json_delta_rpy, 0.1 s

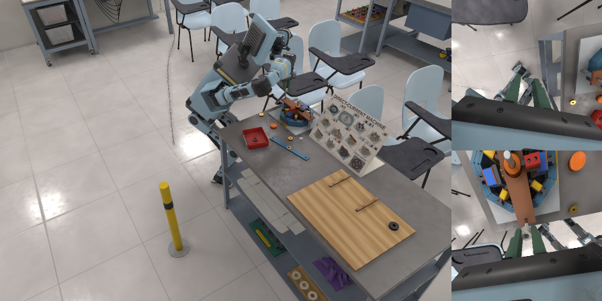R 448 24 170, 0 -1 -100, -56 -83 1, 19. L 310 218 184, 1 0 -100, 53 -85 1, 25. Base. Camera 956 -1867 1395, -34 66 -67, 91 42 -4

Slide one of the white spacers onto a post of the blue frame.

{"right": {"position": {"x": 0.0, "y": -0.1, "z": -6.0}, "grip": 0.08}}
